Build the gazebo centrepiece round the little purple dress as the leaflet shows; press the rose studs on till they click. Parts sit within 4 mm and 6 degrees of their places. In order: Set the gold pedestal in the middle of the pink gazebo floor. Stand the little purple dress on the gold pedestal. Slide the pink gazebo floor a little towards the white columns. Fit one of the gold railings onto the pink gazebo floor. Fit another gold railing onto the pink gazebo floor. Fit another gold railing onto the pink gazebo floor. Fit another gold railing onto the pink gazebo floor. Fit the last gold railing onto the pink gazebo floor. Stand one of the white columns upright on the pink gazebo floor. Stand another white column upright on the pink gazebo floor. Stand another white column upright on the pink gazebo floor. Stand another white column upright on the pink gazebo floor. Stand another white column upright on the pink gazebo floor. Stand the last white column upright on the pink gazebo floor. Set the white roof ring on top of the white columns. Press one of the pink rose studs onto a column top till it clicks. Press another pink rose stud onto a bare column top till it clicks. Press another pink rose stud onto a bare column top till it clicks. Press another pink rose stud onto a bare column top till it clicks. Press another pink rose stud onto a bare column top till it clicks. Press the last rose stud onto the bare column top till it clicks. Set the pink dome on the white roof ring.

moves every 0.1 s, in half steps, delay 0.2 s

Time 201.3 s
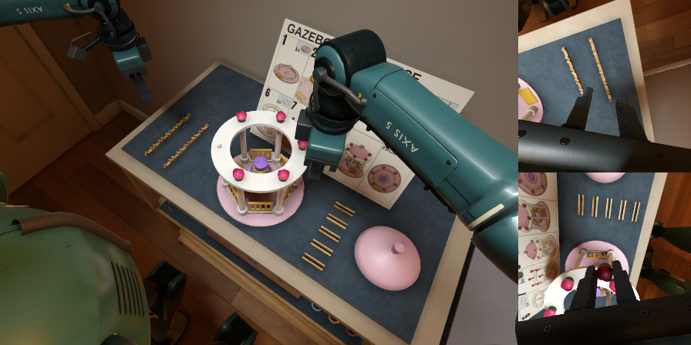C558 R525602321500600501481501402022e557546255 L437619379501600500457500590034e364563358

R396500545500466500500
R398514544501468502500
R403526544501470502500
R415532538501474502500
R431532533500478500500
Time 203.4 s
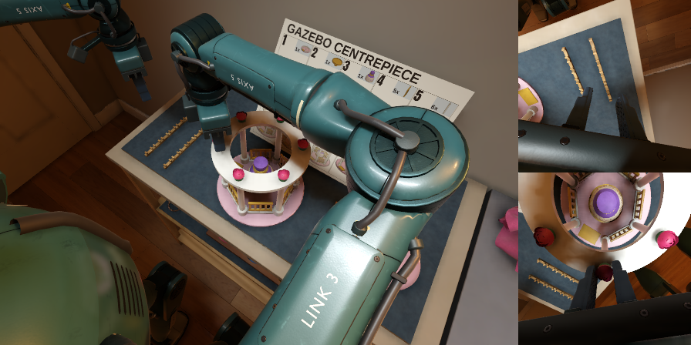C558 R485613339500600500525500403022e535551284 L437619379501600500457500590034e364563358

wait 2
R500506500500500500490
R500512500
R501516497
R502522499
R502526499498500501500
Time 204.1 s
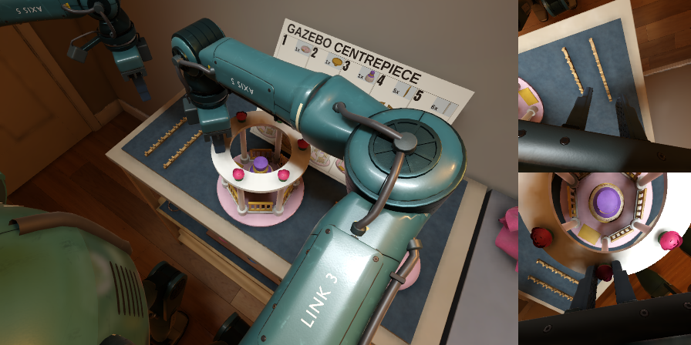C558 R485614339500600501525501403022e536551284 L436619379501600500457500590034e364563358

R502530499
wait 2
R502524499
R502516499
R502508499
R500502500500500500512
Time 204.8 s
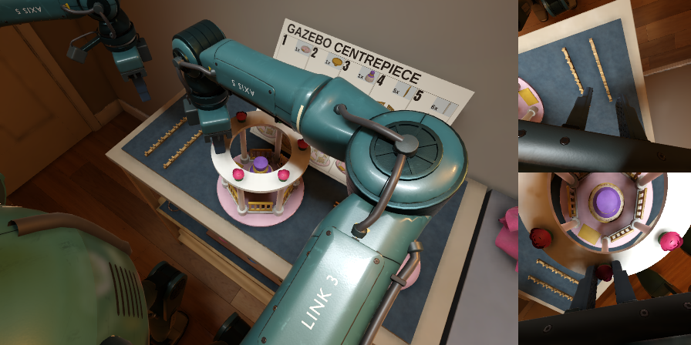C558 R485614339500600501525501403022e536551284 L436619379501600500457500590034e364563358

R500500500
R500500500
hold
hold
hold
R502480499
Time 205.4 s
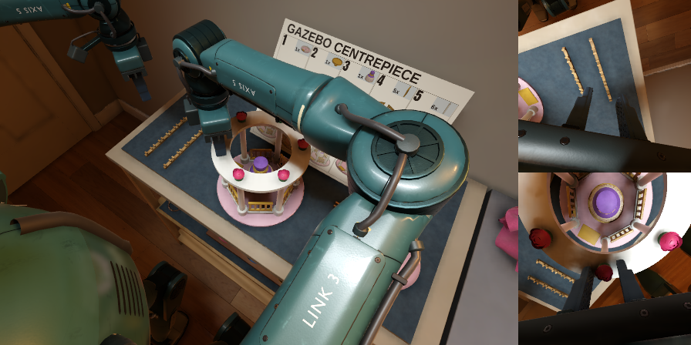C558 R485614339500600501525501403034e536551284 L437619379501600500457500590034e364563358

R510462494
R538464481
R568480465
R591492453500502500500
R599498448499502498503
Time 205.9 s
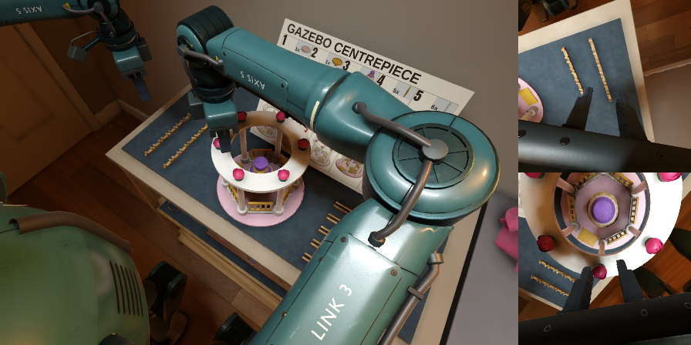C558 R492608335500600501525501403034e542548278 L436619379501600500457500590034e364563358

R604502447499502498500
R604504447
R602506448500502500500e553508415
R602510448e546512415
R602514448500502500500e538516417
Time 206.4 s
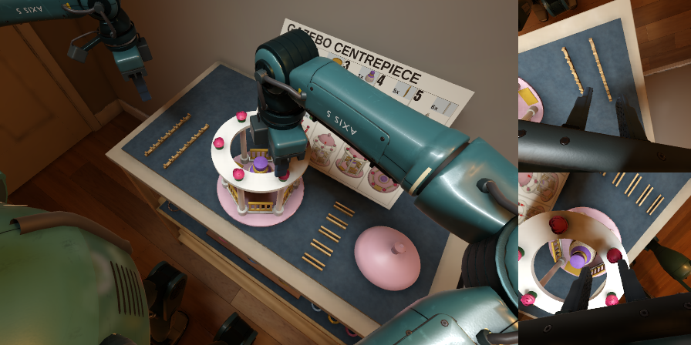C558 R519608321500600502524501403037e558550257 L437619379501600500457500590034e364563358

R602518451499502498500
R603522453
R602528451500502500503
R600534452500504500500
R599540455
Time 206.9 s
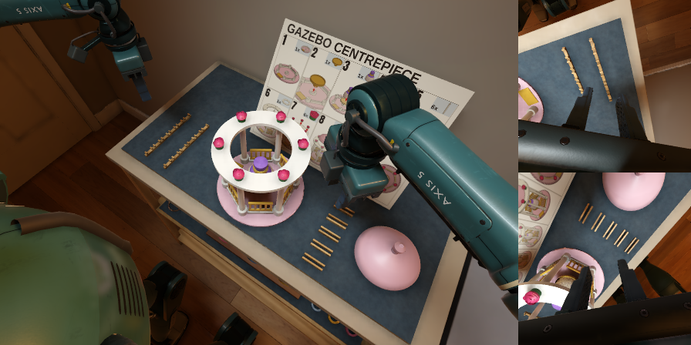C558 R546614308500600502522502402040e567556235 L437619379501600500457500590034e364563358

R595548460499502498500
R590554463499502498500
R579556468500504500500e503522467
R564552474e501514476
R542542484
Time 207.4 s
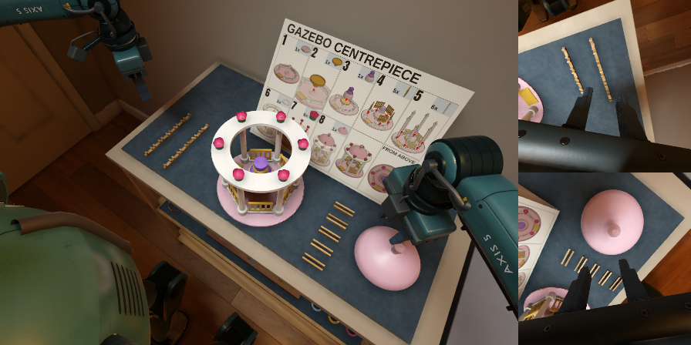C558 R570626297500600501519501402040e569564222 L437619379501600500457500590034e364563358

R523534491
R510520496
hold
hold
hold
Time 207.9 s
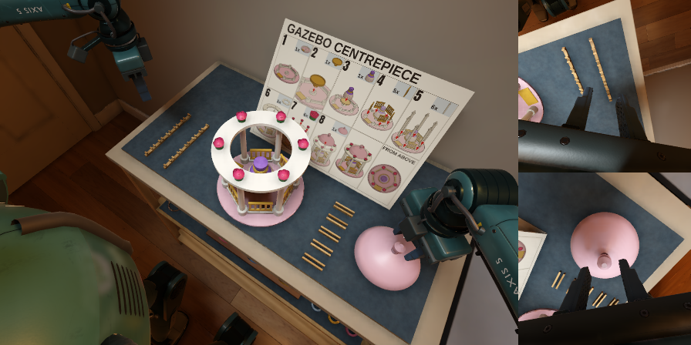C558 R576634294500600502519501402040e569566220 L437619379501600500457500590034e364563358

R500510500
R501520502498500501500
R502528499
R500528500
R500524500
R500520500
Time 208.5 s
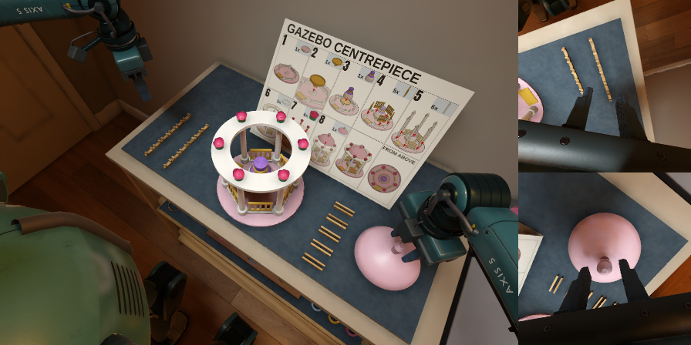C558 R576639294500600501519501402040e569568221 L437619379501600500457500590034e364563358

hold
R500504500
hold
R500500500500500500474
hold
hold
